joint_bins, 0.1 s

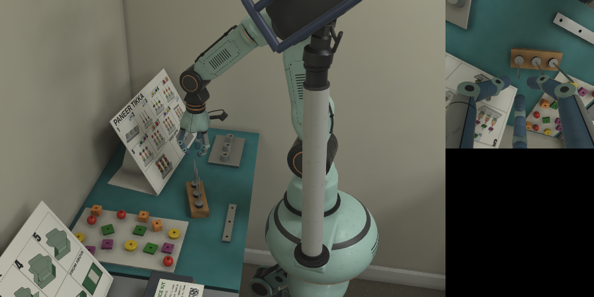R joints 1 1 127 0 44 -99, 339 -6 182, 0 0 -100, -15 99 0, 27, tips 0 -24 147, 17 10 147, -17 10 147. Torso joints 269. Base. Camera -152 996 978, 30 -76 -58, -92 -39 4

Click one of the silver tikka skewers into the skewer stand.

128 128 128 128 128 128 30 128 129 130 136 132 132 120 132 132 128 128 128 128
